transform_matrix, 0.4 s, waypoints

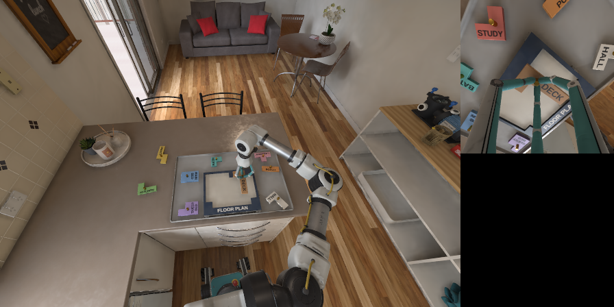R 563 -193 83, -1 -1 -100, -100 -4 1, 7, tips 0 -11 199, 8 4 199, -9 5 199. Base. Camera 88 -24 960, 59 -12 -80, -20 -98 0
matrix: 0.045 -0.999 -0.007 0.563 -0.999 -0.045 -0.006 -0.193 0.006 0.008 -1.000 0.083; gripper: 0.007; thumb: 0.000 -0.011 0.199; index: 0.008 0.004 0.199; middle: -0.009 0.005 0.199
base: 0.000 0.000 0.000

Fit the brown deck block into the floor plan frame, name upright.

matrix: 0.564 -0.826 -0.001 0.583 -0.826 -0.564 -0.009 -0.142 0.007 0.006 -1.000 0.084; gripper: 0.005; thumb: 0.000 0.002 0.194; index: -0.010 -0.006 0.191; middle: 0.010 -0.006 0.191
